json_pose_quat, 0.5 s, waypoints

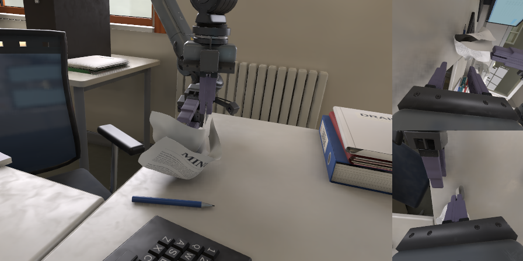R 530 8 123, 2 1 -100, 99 13 2, 1. L 482 51 53, -8 -95 -31, -3 -31 95, 51. Base. Camera 599 -557 291, -14 92 -36, 98 18 7
{"right": {"position": [0.530, 0.008, 0.123], "rotation": [0.004, 0.661, 0.750, 0.009], "gripper": 0.001}, "left": {"position": [0.482, 0.051, 0.053], "rotation": [0.588, 0.807, -0.037, -0.024], "gripper": 0.051}, "base": [0.000, 0.000, 0.000]}

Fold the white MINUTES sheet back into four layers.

{"right": {"gripper": 0.000}, "base": [0.000, 0.000, -0.001]}
